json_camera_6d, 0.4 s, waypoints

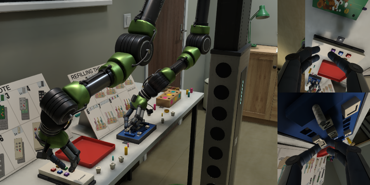R -44 145 1361, -39 84 -38, 65 -4 -76, 11, tips 0 -14 144, 12 14 146, -12 13 145. L -221 223 952, 24 82 51, -93 5 36, 18, tips 0 18 146, 12 -17 147, -12 -17 147. Base. Camera 604, 1 -95 -31
{"right": {"position": [-0.044, 0.145, 1.361], "rotation": [0.647, 0.546, 0.532, 0.652, -0.036, -0.757], "gripper": 0.011, "thumb": [0.000, -0.014, 0.144], "index": [0.012, 0.014, 0.146], "middle": [-0.012, 0.013, 0.145]}, "left": {"position": [-0.221, 0.223, 0.952], "rotation": [-0.267, 0.566, -0.780, -0.933, 0.053, 0.357], "gripper": 0.018, "thumb": [0.000, 0.018, 0.146], "index": [0.012, -0.017, 0.147], "middle": [-0.012, -0.017, 0.147]}, "base": [0.000, 0.000, 0.000]}

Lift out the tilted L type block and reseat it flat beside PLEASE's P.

{"right": {"position": [-0.042, 0.139, 1.361], "rotation": [0.651, 0.547, 0.526, 0.649, -0.040, -0.760], "gripper": 0.006, "thumb": [0.000, -0.012, 0.143], "index": [0.012, 0.010, 0.145], "middle": [-0.012, 0.013, 0.145]}, "left": {"position": [-0.220, 0.223, 0.952], "rotation": [-0.276, 0.569, -0.774, -0.929, 0.047, 0.366], "gripper": 0.019, "thumb": [0.000, 0.019, 0.146], "index": [0.012, -0.017, 0.146], "middle": [-0.012, -0.017, 0.147]}, "base": [0.000, 0.000, 0.000]}
